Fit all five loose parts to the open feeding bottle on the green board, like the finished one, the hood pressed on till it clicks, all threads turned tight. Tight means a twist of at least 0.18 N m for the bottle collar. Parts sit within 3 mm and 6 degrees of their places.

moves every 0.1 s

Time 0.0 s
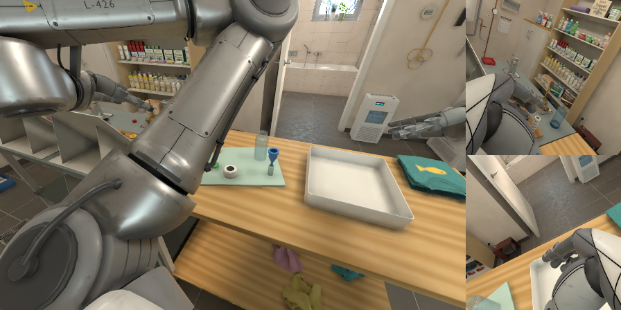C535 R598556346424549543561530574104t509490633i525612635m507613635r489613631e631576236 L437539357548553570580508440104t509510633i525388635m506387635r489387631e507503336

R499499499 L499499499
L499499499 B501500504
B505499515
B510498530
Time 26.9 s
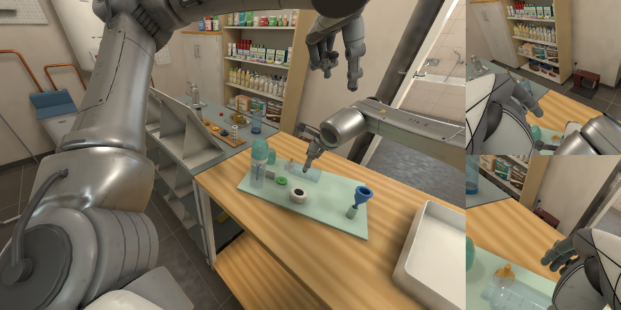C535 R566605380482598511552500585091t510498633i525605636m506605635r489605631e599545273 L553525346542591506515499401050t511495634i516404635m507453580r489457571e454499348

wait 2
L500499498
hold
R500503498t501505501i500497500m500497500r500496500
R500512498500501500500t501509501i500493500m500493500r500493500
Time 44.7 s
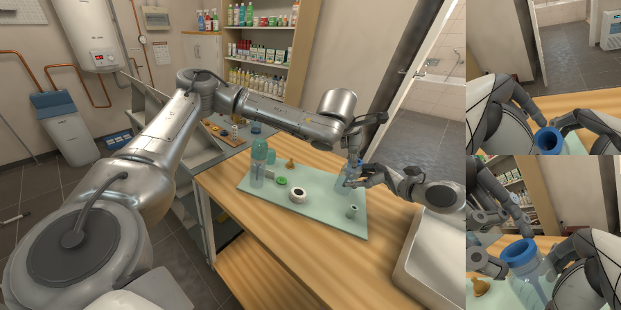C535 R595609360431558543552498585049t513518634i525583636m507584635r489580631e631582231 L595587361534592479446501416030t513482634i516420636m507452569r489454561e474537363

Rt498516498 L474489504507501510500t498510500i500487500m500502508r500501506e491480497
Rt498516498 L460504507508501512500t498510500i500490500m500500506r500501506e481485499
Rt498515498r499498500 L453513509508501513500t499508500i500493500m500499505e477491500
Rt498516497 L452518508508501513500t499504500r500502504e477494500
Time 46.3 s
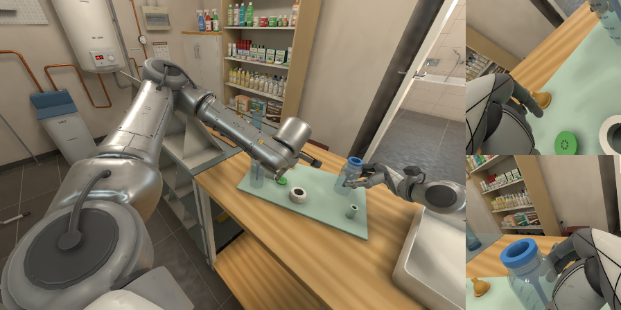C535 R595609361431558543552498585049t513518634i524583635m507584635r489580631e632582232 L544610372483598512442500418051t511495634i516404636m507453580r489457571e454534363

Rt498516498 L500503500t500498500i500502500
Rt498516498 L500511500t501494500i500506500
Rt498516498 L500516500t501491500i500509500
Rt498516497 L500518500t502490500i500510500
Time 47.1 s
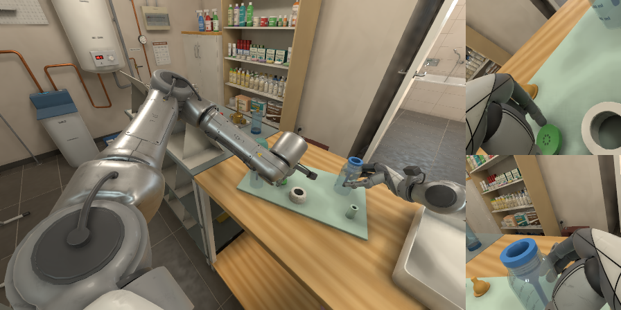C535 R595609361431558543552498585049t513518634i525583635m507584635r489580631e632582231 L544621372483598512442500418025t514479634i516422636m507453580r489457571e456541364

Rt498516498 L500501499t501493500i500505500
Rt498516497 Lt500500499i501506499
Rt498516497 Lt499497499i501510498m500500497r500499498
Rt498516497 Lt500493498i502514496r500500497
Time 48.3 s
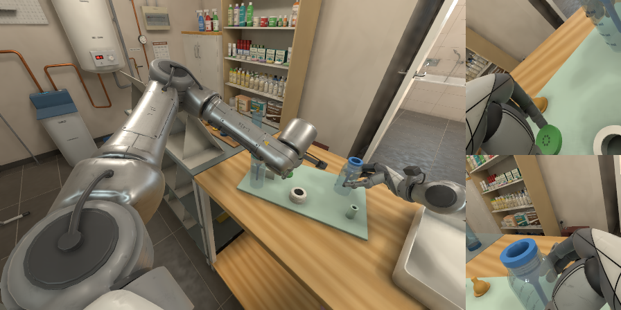C535 R595609361431558543552498585049t513518634i525583635m507584635r489580631e632582231 L548611371483598512442500418023t514479634i516426636m507452571r489455563e458534363

Rt497516497r500498500 L533463492t500494499r500499500
Rt497516497 L537464491t500494499m500500501
Rt497516497 L537464491t500494499r500500502
Rt497516497i500492499 L537465491e535484491
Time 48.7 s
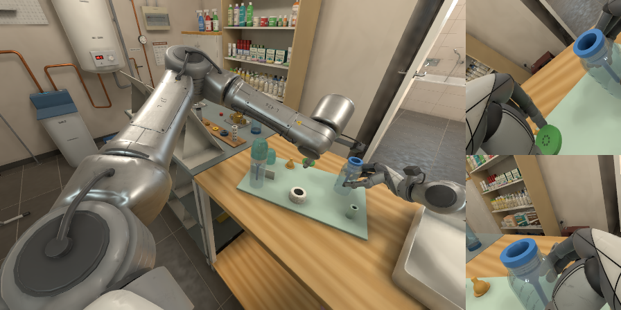C535 R595609361431558543552498585049t513518634i525583635m507584635r489580631e632582232 L565594368483598512443500418023t514479634i516426636m507453571r489455563e470527361

Rt497516497 L537465491e534483489
Rt497516498 L538468490e536486488
Rt497516498 L540473489e539489486
Rt497516498 L543482489
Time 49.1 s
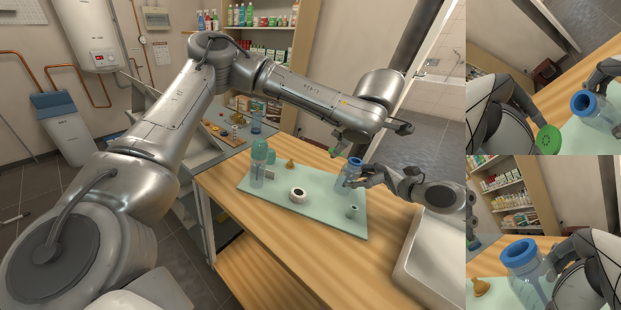C535 R595609361431558543552498585049t513518634i525583635m507584635r489580631e631582232 L582582364482598511443499418023t514479634i516426636m507453571r489455564e485520355

Rt497516497i499492499 L545492489t500494499i501507499m500500501
Rt497516497 L537503491t500493499i502508498
Rt497516497 L523512494t500491499i502509498m500499499r500500499
Rt497516497 L509512498t500490499i501510498m500499498r500499498
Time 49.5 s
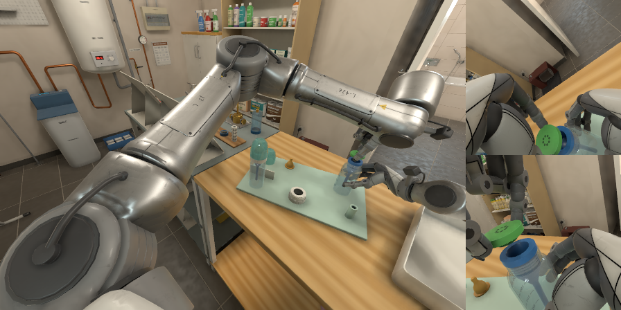C535 R595609361431558543552498585049t513518634i525583635m507584635r489580631e631582232 L595584361482598512443499418023t514479634i517427635m507452571r489455563e500522350

Rt497516497 L502507500t500491499i501508499m500499497r500499497
Rt497516498 L499502500t500494499i500505499m500500499r500500499
Rt497516498 Lt500495499m500501501r500501501
Rt497516498 Lt500495499m500501502
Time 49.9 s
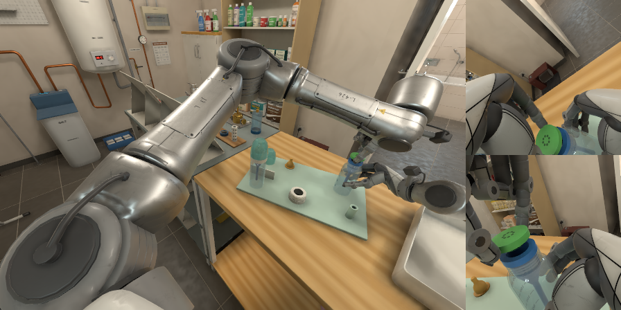C535 R595609361431558543552498585049t513518634i525583635m507584635r489580631e631582232 L595585361483598512442500418024t514479634i516426636m507452570r489455562e501523350

Rt498516497 Lt500494499r500500502
Rt498516497
Rt498516497 L499499500
Rt497516497
Rt497516498
Rt498516498
Rt498516498
Rt498516497 L499500500
Rt498516497 L499501500
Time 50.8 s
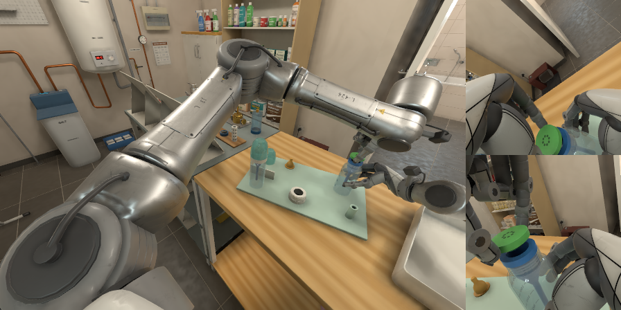C535 R595609361431558543552498585049t513518634i525583635m507584635r489580631e631582232 L595585361483598512442500418023t514479634i516426636m507453571r489454564e501524351

Rt498516497 L500502501
Rt498516497 L500503500
Rt498516498 L499503499
Rt498516498 L499503499
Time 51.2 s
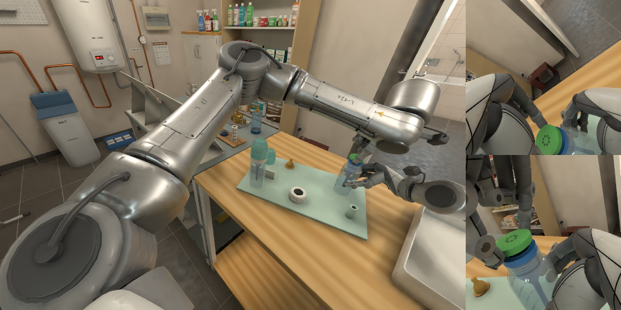C535 R595609361431558543552498585049t513518634i525583635m507584635r489580631e631582232 L596587361483598512442500418023t514479634i516426636m507453571r489454564e501524351

Rt498516498 L499503500
Rt498516497 L499504500
Rt498516497 L499504499
Rt498516497 Lt500494499m500500501
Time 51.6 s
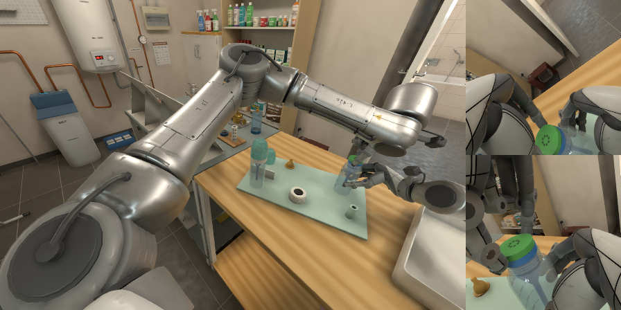C535 R595609361431558543552498585049t513518634i525583635m507584635r489580631e631582232 L596588361483598512442500418023t514479634i516426636m507453571r489454564e501526351

Rt498516498 Lt500494499
Rt498516498 Lt500493499i501507499
Rt498516497 Lt500495499i501506499
Rt498516497 L499500500t500496499i501505499
Rt498516497 Lt500499500i500501500
Rt498516498 Lt500500501i500499500
Rt498516498 L499500500500499500500t500501500
Rt498516498 Li500499500
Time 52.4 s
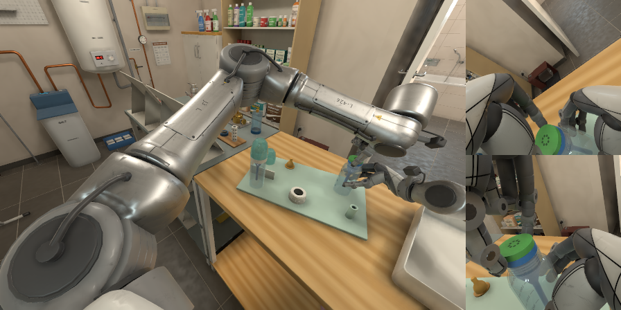C535 R595609361431558543552498585049t513518634i525583635m507584635r489580631e631582232 L596588361483598512443500418025t514480634i516425636m507453572r489454564e501526351

Rt498516497 L499499499500499500500t500501500i500499500
Rt498516497 L499498499500498499500t500503500i500497500
Rt498516497 L499492499500495498500t499506500i500492500m500500502r500501502
Rt498516497 L499486500500491497500i500491500m500500505r500502505e505493495
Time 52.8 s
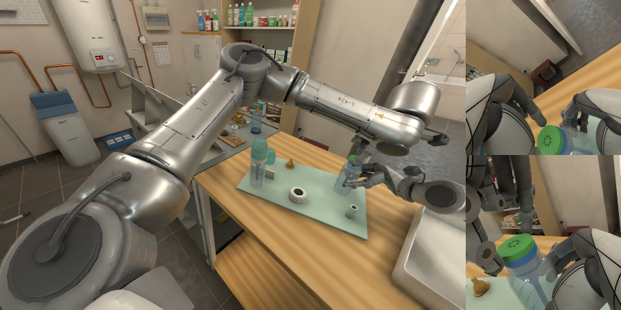C535 R595609361431558543552498585049t513518634i525583635m507584635r489580631e631582231 L596587361484598511448501415032t513484634i516419636m507453573r489455565e502525351

Rt498516498m500495499 L496481502501487496500m500500506r500501505
Rt498516498 L492479505501484495500t500499500m500500505r500501505
Rt498516497 L484488510501483494500m499500503
Rt498516497 L479498514501482494500m499500502
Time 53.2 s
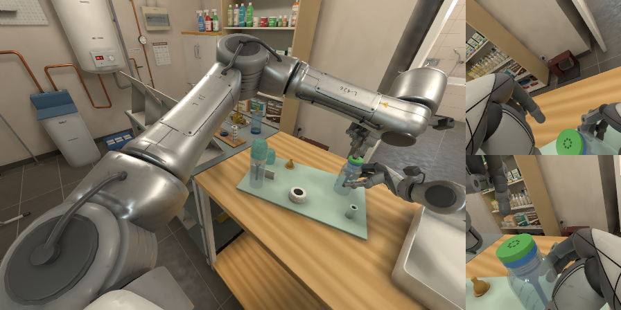C535 R595609361431558543552498585049t513518634i525583635m507584635r489580631e631582232 L591581364490599509469505405035t513484634i516415636m507453579r489457571e500521350

Rt498516497 L476504517501482495500
Rt498516498 L476505516501482495500m500500501e490503506
Rt498516498 L476506516501482495500e490502505
Rt498516498 L477506515501482495500
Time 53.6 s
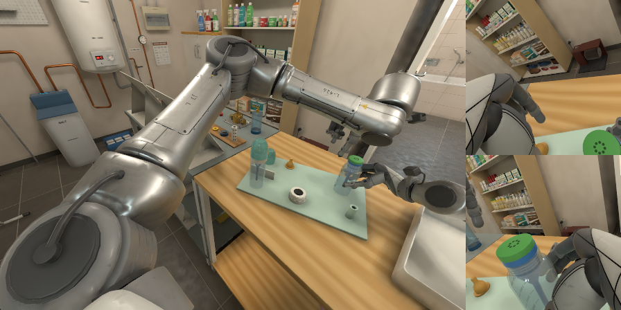C535 R595609361431558543552498585049t513518634i525583635m507584635r489580631e631582232 L582583371496600508496508400034t513484634i516415636m506453580r489457571e494522353

Rt498516497 L477505516501482495500
Rt498516497 L477505515501483494500
Rt498516497 L476505515501483494500
Rt498516498 L476505515501482495500
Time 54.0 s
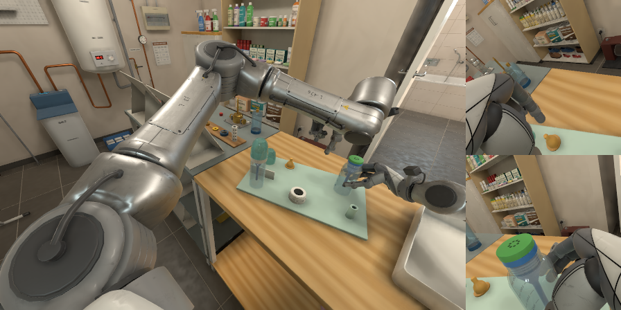C535 R595609361431558543552498585049t513518634i525583635m507584635r489580631e631582231 L574585377502600509520508402034t513484634i516415636m506453580r489457571e488524356

Rt498516498 L476505516501482495500
Rt498516498 L477505515501482495500e491504504
Rt498516497 L477506515501482495500
Rt498516497 L478506515501482495500
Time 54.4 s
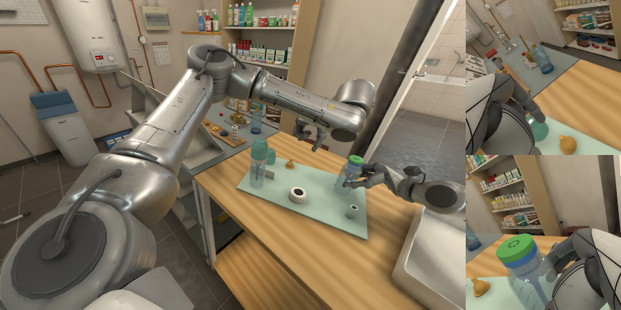C535 R595609361431558543552498585049t513518634i525583635m507584635r489580631e631582231 L563588385509599512549506413034t513484634i516415636m506453580r489457571e483526358

Rt498516497 L477506515501482494500
Rt498515498 L478507515501483494500
Rt498516498 L483513513501483495500
Rt498516497 L489518511501483495500
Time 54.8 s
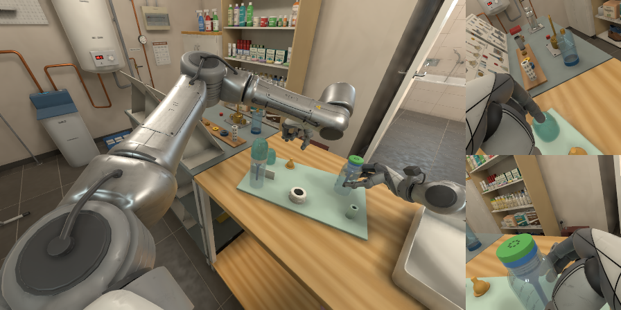C535 R595609360431558543552498585049t513518634i525583635m507584635r489580631e632582231 L555593392514598516570502429034t513484634i516415636m506453580r489457571e479530360

Rt498516497 L495518507501486496500
Rt498516497 L499513503501491497500e509507500
Rt498516498 L500507500501495499500
Rt498516498
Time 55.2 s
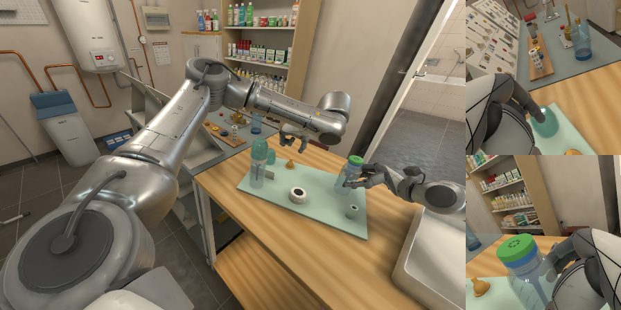C535 R595609360431558543552498585049t513518634i525583635m507584635r489580631e631582231 L554598393515597519578500438034t513484634i516415636m506453580r489457571e480533361

Rt498516498 L500499499500500500500
Rt498516497
Rt498516497
Rt498516497
Rt498516498
Rt498516498r500497499 L500499499
Rt498516498
Rt498516497
Rt498516497i498492499r500498500
Rt498516497
Rt498516498 L500503499t500498500i500504500
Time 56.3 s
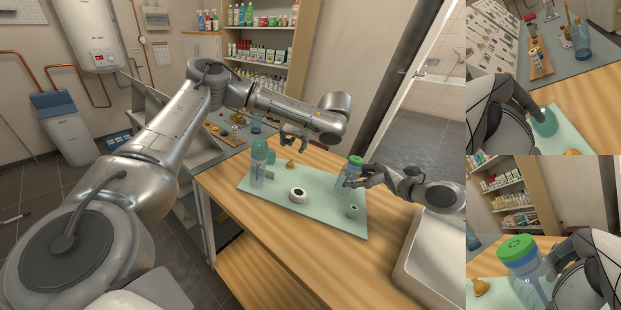C535 R595609360431558543552498585049t513518634i525583635m507584635r489580631e631582231 L555598393515597519578500438034t513484634i516415636m506453580r489457571e480533360

Rt498516498 L501510501t500496500i500505500
Rt498516498 L502515502i500506500
Rt498516497 L503516503t500497500i500506500
Rt498516497 L502516503t500497500i500506500
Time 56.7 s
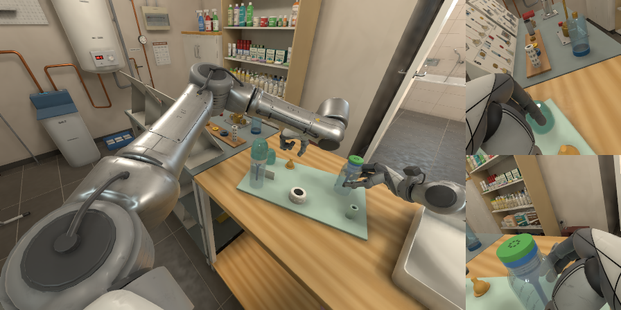C535 R595609361431558543552498585049t513518634i524583635m507584635r489580631e631582231 L556604394515597519578500438028t513481634i516420636m507453580r489457571e482536361

Rt498516497 L502516502t501497500i500506500
Rt498516498 L502515502t501496500i500507500
Rt498516498 L502515502t501496500i500507499
Rt498516497 L501514502t501496500i500507499
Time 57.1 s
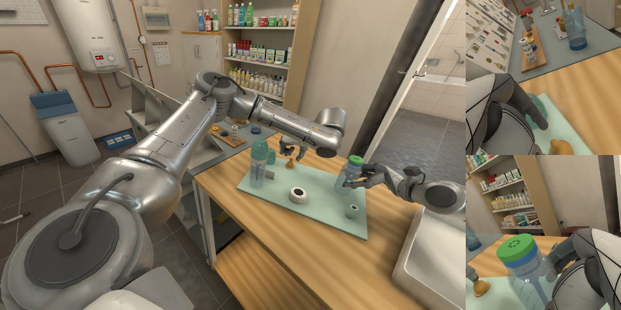C535 R595609361431558543552498585049t513518634i524583635m507584635r489580631e631582231 L557610396515597519578500438021t514477634i516427636m507453580r489457571e484541361

Rt498516497 L501513502t501496500i500506500
Rt498516497 L501509501t501496500
Rt498516497 L501504500t500496500i500504500
Rt498516498i500492499 Lt501496500i501506500
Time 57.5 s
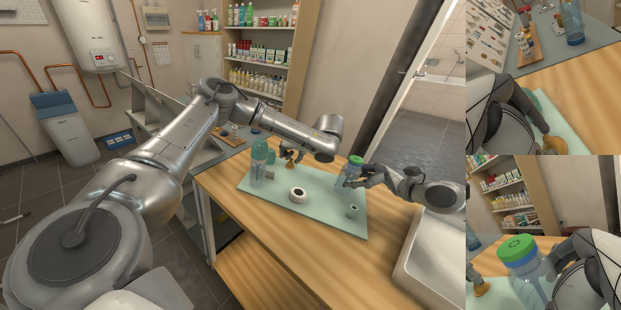C535 R595609360431558543552498585049t513518634i524583635m507584635r489580631e631582231 L557615396515597519578500438012t515472634i517434636m507453580r489457571e485544361

Rt498516498 Lt501496500i501506500
Rt498516498 Lt501496500i501505500
Rt498516497 Lt501496500i501506500
Rt498516497 Lt501496500i501506500
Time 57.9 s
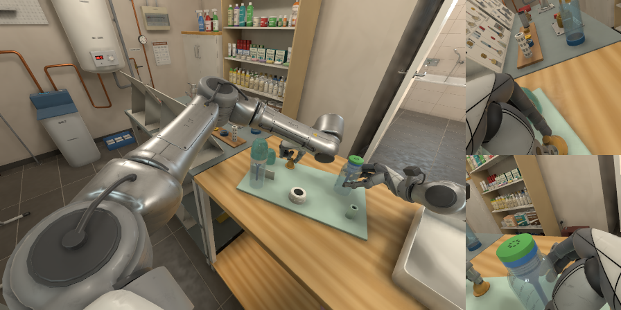C535 R595609360431558543552498585049t513518634i525583635m507584635r489580631e631582231 L558615397515597519578500438005t516467634i518440636m506453580r489457571e485544361

Rt498516497 Lt501496500i500505499
Rt498516498 Lt500498500
Rt498516498 Lt501493498i501506498m500500499r500500499
Rt498516498 Lt501487496i501508497m500500496r500500497
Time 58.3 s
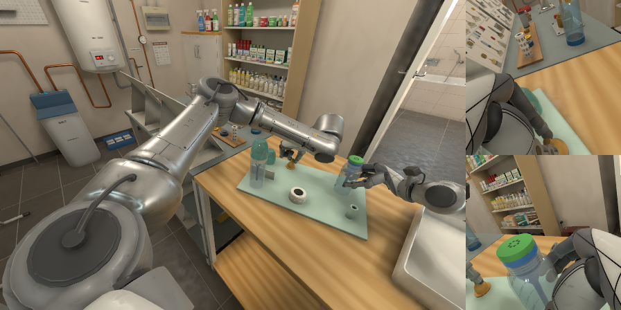C535 R595609360431558543552498585049t513518634i525583635m507584635r489580631e631582231 L558615397515597519578500438003t515468635i518445635m506453580r489457571e485543361

Rt498516497 Lt502485496i502509497
Rt498516497 Lt501485496i501508497m500500497r500500497
Rt498516497 L499493499500502500500t501487496m500500497r500500497
Rt498516497 L500482499500505500500t501488497m500500497r500500497e497489499
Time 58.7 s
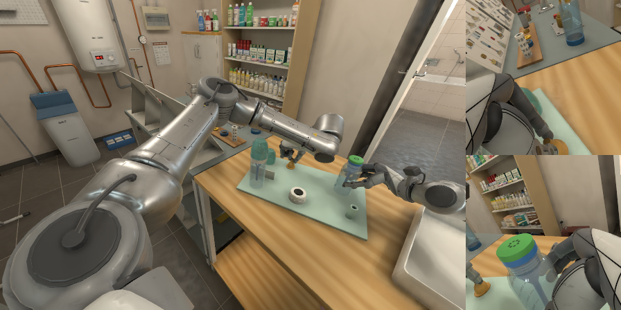C535 R595609360431558543552498585049t513518634i525583635m507584635r489580631e631582231 L558615396515597519578500437002t516467634i518446635m507453576r489457567e484543361

Rt498516498 L504471495500509500500e496482498
Rt498516498 L511464488500512500500t501487497i501506498m500500497r500499497e498480497
Rt498516498 L518461482500514500500e502482496
Rt498516497 L523462478500515500500m500500497r500499497e507482494
